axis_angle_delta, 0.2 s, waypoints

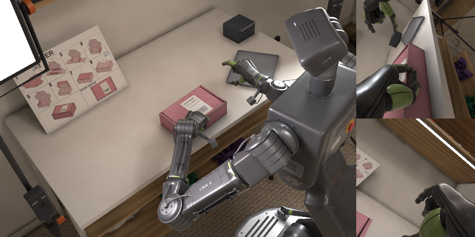R 461 -176 962, 81 -8 -58, 57 -7 82, 47, tips 15 4 124, 15 89 126, 7 43 74, -10 40 66, -22 39 60. L 434 72 851, 36 -9 -93, -17 97 -16, 0, tips 33 -78 95, 29 -110 121, 6 -40 64, -10 -37 59, -22 -38 54. Base. Camera -294 837 2017, 51 -48 -72, -74 -67 -9

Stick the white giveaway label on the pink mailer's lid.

right position: 0.0 0.0 0.0; gripper: 4.7; thumb: 0.0 0.0 0.0; index: 0.0 0.0 0.0; middle: 0.0 0.0 0.0; ring: 0.0 0.0 0.0; little: 0.0 0.0 0.0
left position: 0.8 0.0 0.0; rotation: -0.22 -0.64 0.74 0.2; thumb: 0.0 0.0 0.0; index: -0.1 0.0 0.0; middle: 0.0 0.0 0.0; ring: 0.0 0.0 0.0; little: 0.0 0.0 0.0
base: 0.0 0.0 0.0
